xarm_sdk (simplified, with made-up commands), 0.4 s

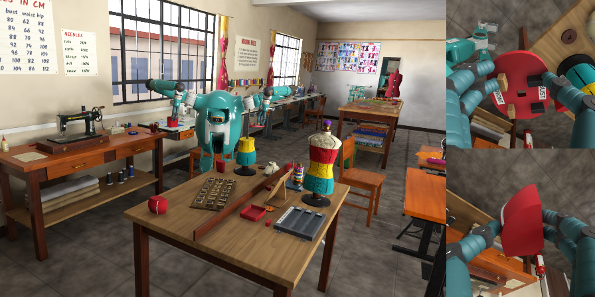R 290 -329 1073, 6 -20 -98, 96 28 1, 44, tips 0 -31 145, 12 29 146, -12 32 146. L 289 326 1072, 4 -13 -99, 98 20 1, 51, tips 0 33 145, 12 -39 146, -12 -32 146. Base. Camera 2515 90 1492, -96 -2 -27, -3 100 5
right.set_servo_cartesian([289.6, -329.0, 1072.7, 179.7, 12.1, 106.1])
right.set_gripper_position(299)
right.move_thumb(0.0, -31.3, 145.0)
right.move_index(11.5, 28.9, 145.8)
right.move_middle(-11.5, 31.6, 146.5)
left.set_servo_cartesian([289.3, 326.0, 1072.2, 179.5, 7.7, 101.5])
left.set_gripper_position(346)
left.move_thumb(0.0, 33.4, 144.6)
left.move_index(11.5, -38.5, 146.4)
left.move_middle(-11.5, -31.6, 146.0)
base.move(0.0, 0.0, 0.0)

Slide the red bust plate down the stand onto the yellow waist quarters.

right.set_servo_cartesian([289.5, -327.5, 1073.4, 179.7, 12.2, 106.1])
right.set_gripper_position(200)
right.move_thumb(0.0, -15.4, 140.8)
right.move_index(11.5, 17.3, 143.0)
right.move_middle(-11.5, 17.0, 142.8)
left.set_servo_cartesian([289.1, 327.5, 1072.0, 179.5, 7.9, 101.6])
left.set_gripper_position(247)
left.move_thumb(0.0, -1.3, 131.6)
left.move_index(11.5, -8.7, 138.4)
left.move_middle(-11.5, -5.5, 138.0)
base.move(6.7, -14.2, 3.2)
